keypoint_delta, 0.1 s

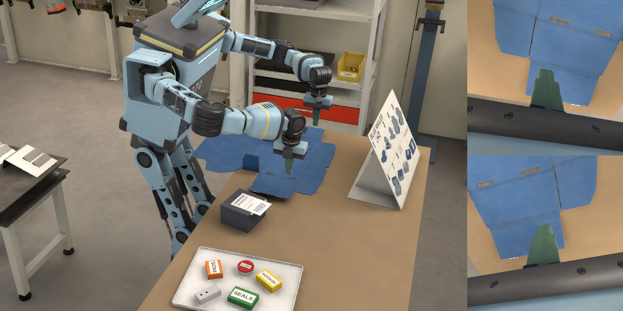R 203 1058 1667, 0 100 5, 93 2 -37, 0. L 346 1056 2036, -2 100 -5, -93 0 36, 0. Base. Camera 1148, 0 51 86, 100 0 0

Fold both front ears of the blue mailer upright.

R533514466494501492502500489 L547513505505501507505501507 B500500500
